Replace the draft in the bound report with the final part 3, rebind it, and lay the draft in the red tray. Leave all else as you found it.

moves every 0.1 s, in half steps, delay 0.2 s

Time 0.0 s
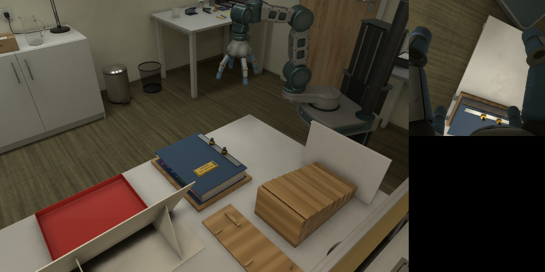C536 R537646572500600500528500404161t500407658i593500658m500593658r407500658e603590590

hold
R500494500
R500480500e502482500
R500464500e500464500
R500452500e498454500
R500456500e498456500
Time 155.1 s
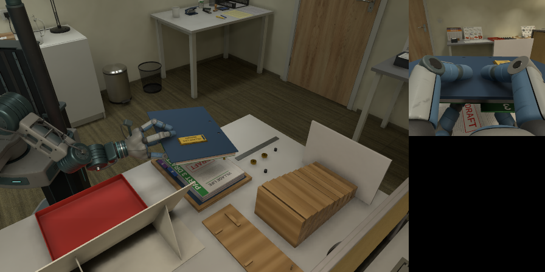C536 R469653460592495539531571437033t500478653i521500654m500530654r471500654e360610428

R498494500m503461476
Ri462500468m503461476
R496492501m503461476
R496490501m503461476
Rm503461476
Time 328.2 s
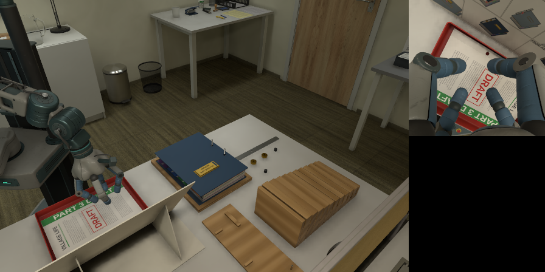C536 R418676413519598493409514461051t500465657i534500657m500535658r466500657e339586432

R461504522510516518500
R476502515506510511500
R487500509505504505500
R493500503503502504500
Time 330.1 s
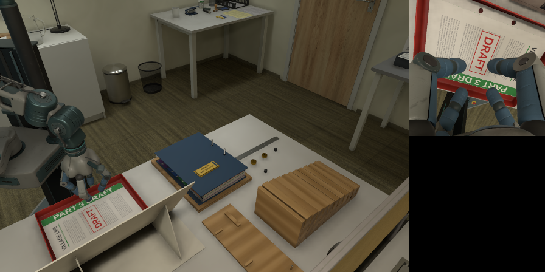C536 R404677419500600500402500481051t500465657i534500657m500535658r466500657e339586434

R498500498 B469501458
B464502453
B459502446
B455502441
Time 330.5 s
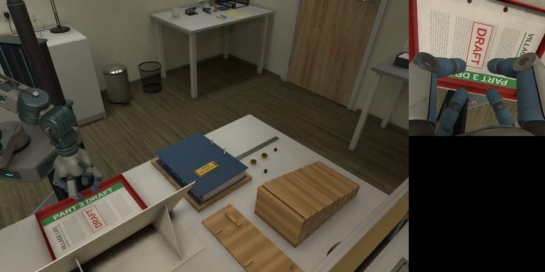C536 R397677419500600500400500492051t500465657i534500657m500535658r466500657e335586441

B452503436
B448504430
R498500498 B445504427
B443504425
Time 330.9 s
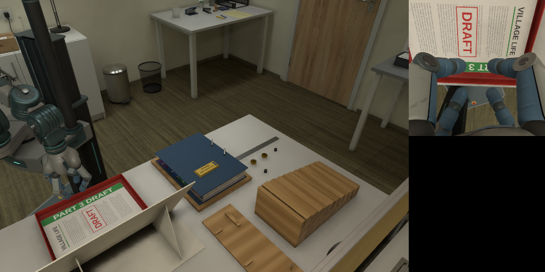C536 R387677422500600500401500511051t500465657i534500657m500535658r466500657e330586454

B441504422
B439505419
B438505417
B438505418
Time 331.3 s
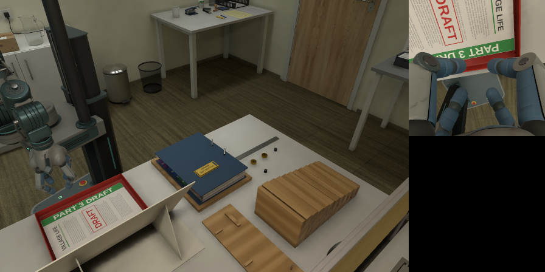C536 R375677427500600500406500534051t500465657i534500657m500535658r466500657e327586472

B438505419
B438505419
B440505421
B442505423
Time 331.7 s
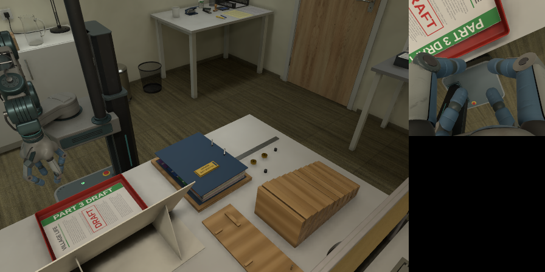C536 R364677437500600500417500556051t500465657i534500657m500535658r466500657e329586492

B444504427
B447504431
B450504435
B454504439
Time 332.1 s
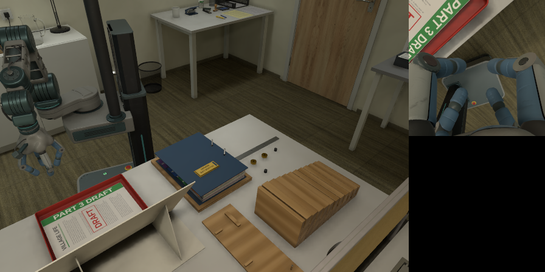C536 R357677447500600500433500574051t500465657i534500657m500535658r466500657e335586509

B458503446
B463503453
B467502459
R500500500 B472502466
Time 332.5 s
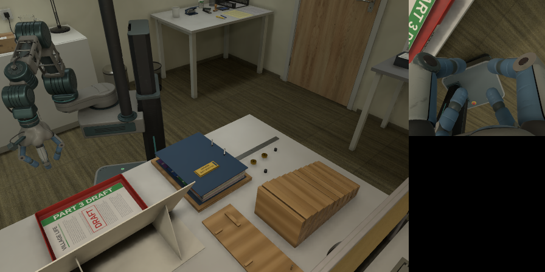C536 R353677457500600500448500585051t500465657i534500657m500535658r466500657e343586522

B478501473
B484501481
R500500498 B490501488
B495501493
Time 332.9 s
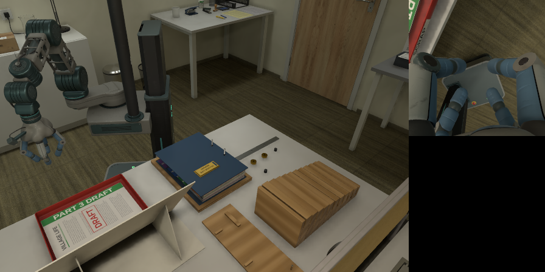C536 R352677462500600500457500590051t500465657i534500657m500535658r466500657e349586529

B497501500
R500500500 B494501508
B487501519
B481500532
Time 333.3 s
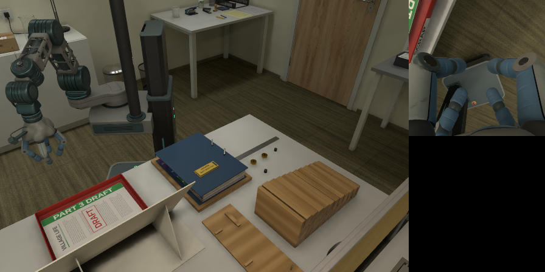C536 R353677463500600500458500591051t500465657i534500657m500535658r466500657e352586530

R504498499 B475500545
R504500499 B470499555
B464498564
R504500501500498500500 B460497573
